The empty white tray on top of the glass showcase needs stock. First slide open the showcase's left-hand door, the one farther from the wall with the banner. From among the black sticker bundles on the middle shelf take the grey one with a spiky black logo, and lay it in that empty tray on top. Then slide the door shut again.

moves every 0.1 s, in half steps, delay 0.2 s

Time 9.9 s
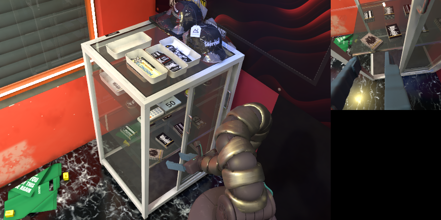C545 R531837506454560566581497559070e593734458

R459502531494530511510
R460496537492530511500
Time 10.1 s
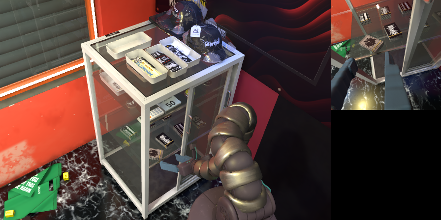C545 R525840509461559571588502547080e574738462

R460492537491528510506
R463490533493522507500
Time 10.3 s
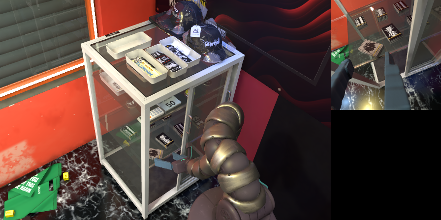C545 R522840511465559572592506540090e569738463

R473492523495516505500
R484492513496510503500
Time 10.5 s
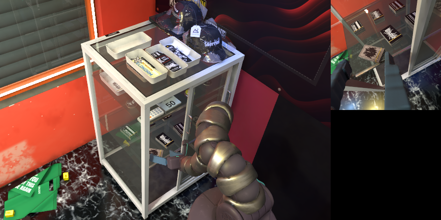C545 R518840515470560574595511530095e557735463

hold
hold
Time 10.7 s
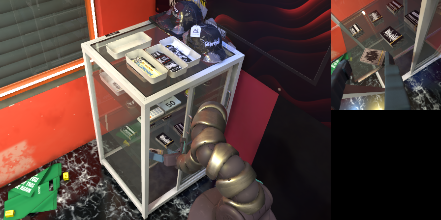C545 R516839518472561574596513525095e550733463

hold
R497510517502500502505
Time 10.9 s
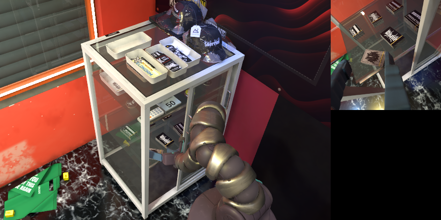C545 R516839518473562574596513524095e548732463

R494522536502500502510
R491530542
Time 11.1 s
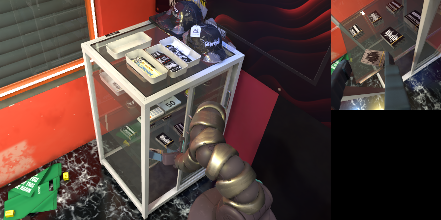C545 R516839518473561574596513524096e548733463

R494534537e441536498
R493540521e443540489
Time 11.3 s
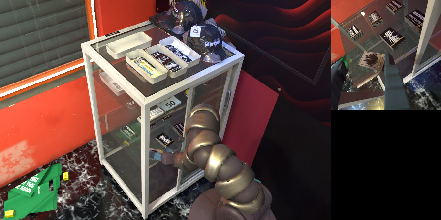C545 R514842523472560575596514525105e543735464

R494534511502502498500e450540490
R485524509
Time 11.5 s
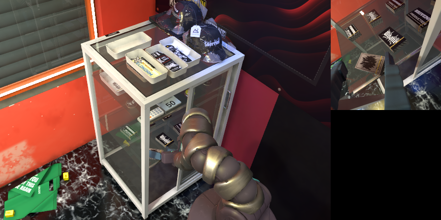C545 R513848527471561574596514525105e535741464

R477508518502500500500
R478500524
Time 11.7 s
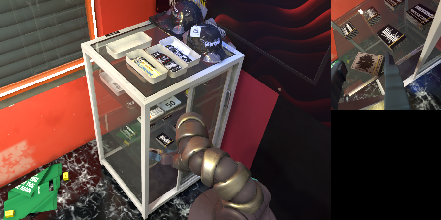C545 R511851528472560575596514525105e531745463

R478498528500498498500
R479496530
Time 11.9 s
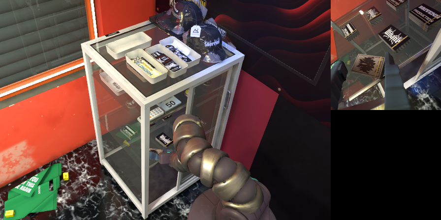C545 R509852530471560575596514526105e529745463

R478496528500498500500
R474496527500496500500
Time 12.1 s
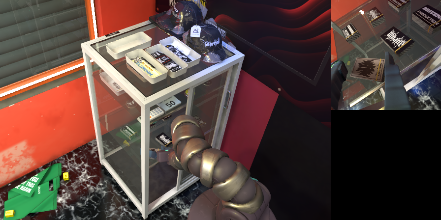C545 R506852535471560574596513526105e526746464

R476496524
R474494525500498500500
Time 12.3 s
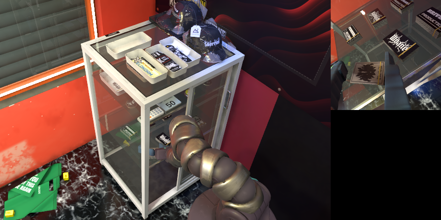C545 R504852537470560574595514527105e525746465

R469494523
R471494521502498500500
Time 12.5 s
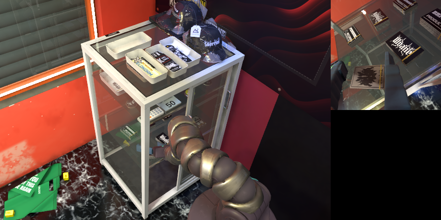C545 R501852540470561573595513528105e523746466

R474494516500498500506
R486494511500498500500
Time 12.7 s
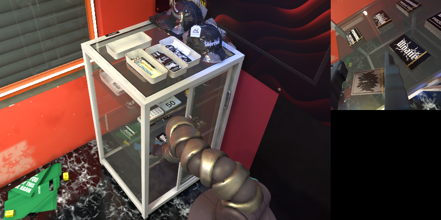C545 R498851542469560573595513529105e521747466

R497494507
hold
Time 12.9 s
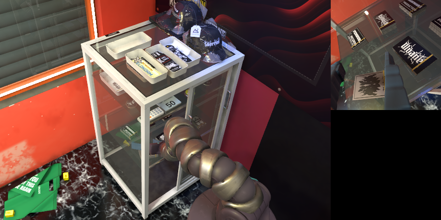C545 R495851544469561573595513530111e519747466

hold
hold
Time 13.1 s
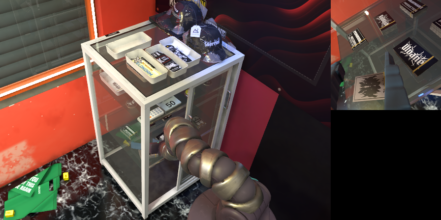C545 R495851545468561573594513530111e519748467

hold
R502496500
R502494502
hold
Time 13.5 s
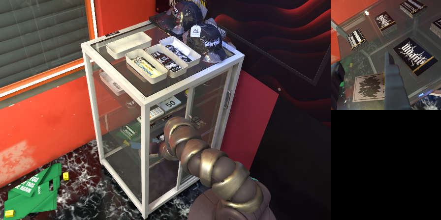C545 R495851545468561573594513530111e520748467

hold
hold
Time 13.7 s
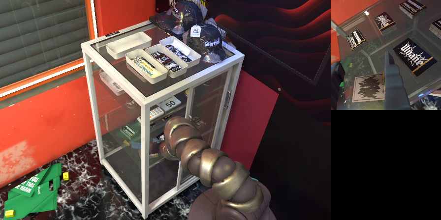C545 R496851545468561573594513530111e520747467

R506478487500500500471
R510462474502498500460
R511462456506492499460
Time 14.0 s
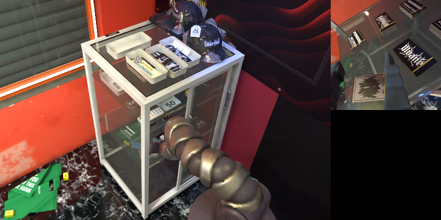C545 R496851545468561573594513530111e521746467

R514480437508484499460
R509486434512478500460
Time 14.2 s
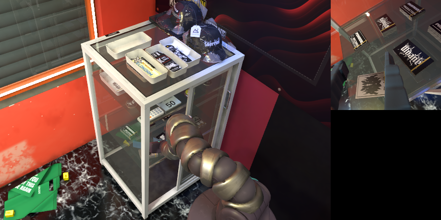C545 R497846541468560573594513531085e523741466

R506494428512476500465
R506498426512476500500
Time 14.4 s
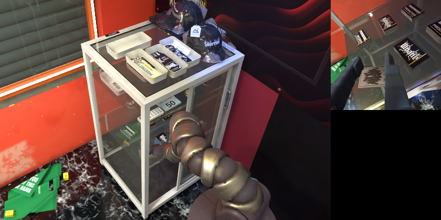C545 R498844536465558573593511536055e526741466

R505504430512478500500
R498518452510484500500
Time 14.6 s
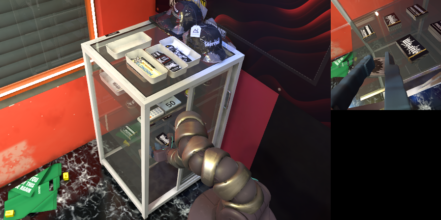C545 R499844529459555573589509544022e532742464

R493532473504492499500
R491530497
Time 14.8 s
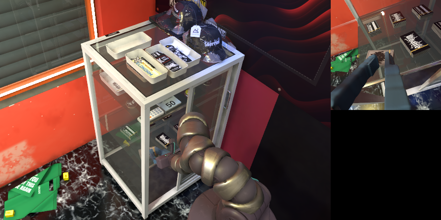C545 R500844521454552572586506551020e537744463

R493516519500498500500
R493502532
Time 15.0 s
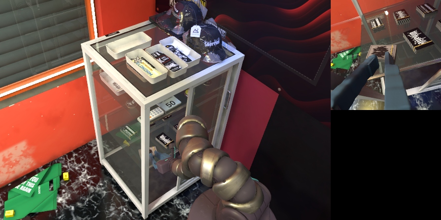C545 R498849518451551571584505554020e534751461

R493498534
R491496532
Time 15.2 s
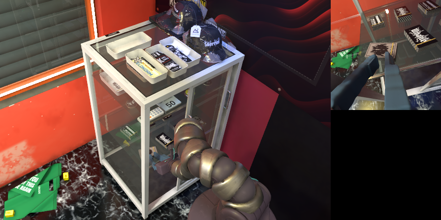C545 R497850521450551571583505555020e533752462

R491492530500502500513
R499478516
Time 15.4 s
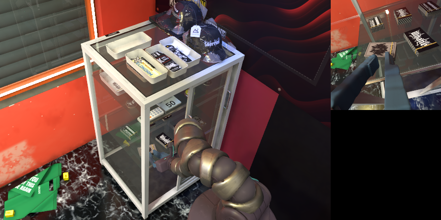C545 R497851524450551570583505555020e532752463

R509464503500502498538
R511458506499506492500
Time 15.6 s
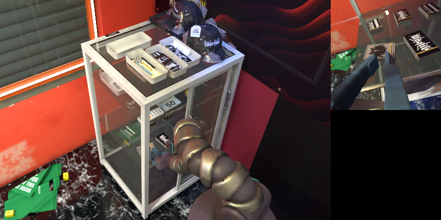C545 R495850528451551571584505555024e531752464

R509460517498510486540
R506470523495514483528
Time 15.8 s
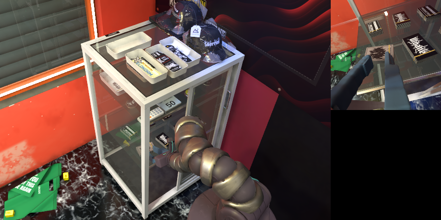C545 R497846528452552571584504553052e533745465

R504478526493516483523
R503486520495514485500
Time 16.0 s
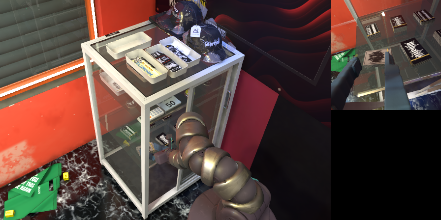C545 R498842531459555573587500550087e530739465

R503488516498510488500
R501492508499506494500
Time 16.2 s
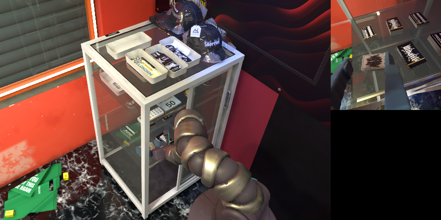C545 R498840534466559573589496545101e526735464

hold
hold
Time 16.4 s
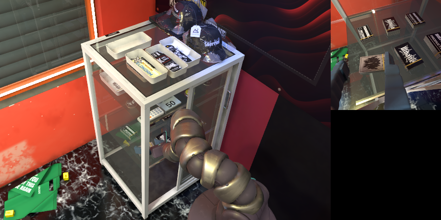C545 R499840535470560574590493543101e525735463

hold
hold
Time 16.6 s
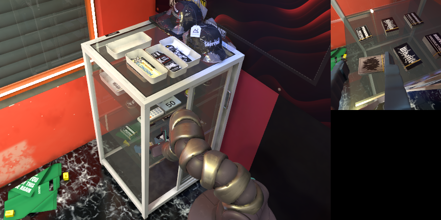C545 R499840535471561574591493542101e524734463

R498504514500504500505
R495514529500506500509
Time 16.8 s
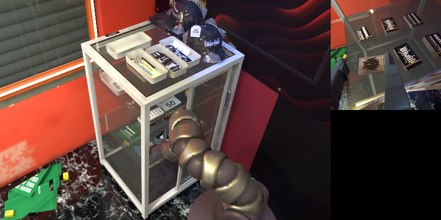C545 R499840536471561574591492542101e523734463

R495522533500506498500
R497528529500506498500
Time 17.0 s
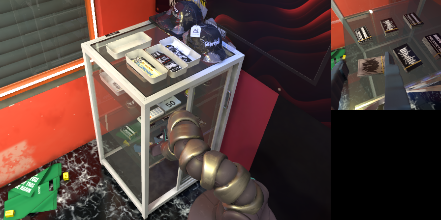C545 R498840538472560575591493540108e522735463

R497526521500506500500
R499528506
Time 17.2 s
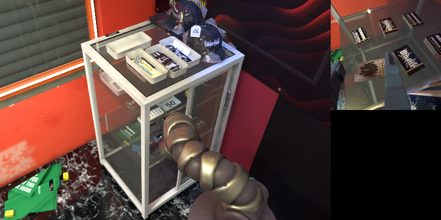C545 R497844542474561575592492539110e518738463

R506530501
R504526499
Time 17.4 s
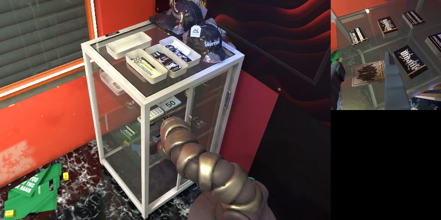C545 R496847544474561575593493537110e515742463

R502514498
Re487514482
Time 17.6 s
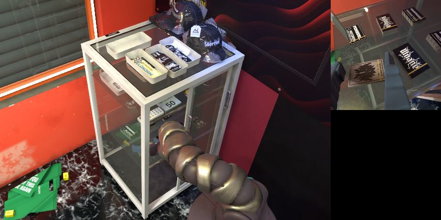C545 R497850544475561575593493537110e514747461

hold
R500494500502502500478
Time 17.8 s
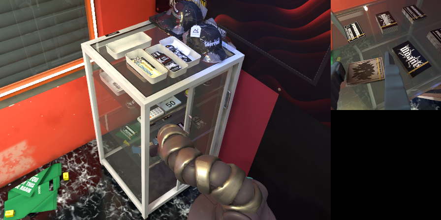C545 R497852544475561575593493537110e513749460

hold
hold
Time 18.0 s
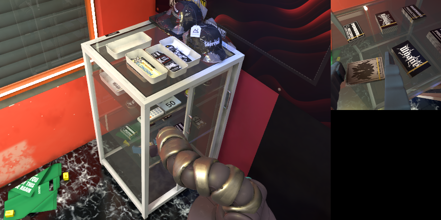C545 R497852544475561575593493537110e512750458

R502496500
hold
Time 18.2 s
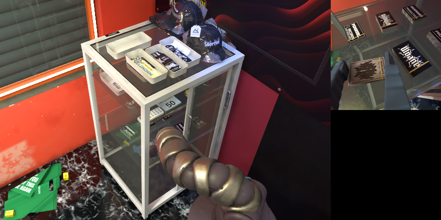C545 R496851544475561575593493536098e512750458

hold
R500494500
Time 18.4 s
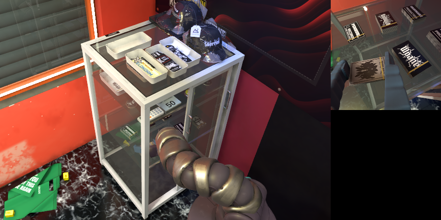C545 R497851544475561575593493536098e512750458

R500482498
R501466496
R509458490
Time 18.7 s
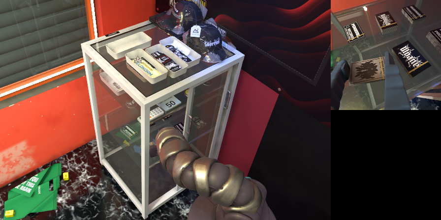C545 R497851544475561575593493536098e512750458

R513458482
R514466477e526458512
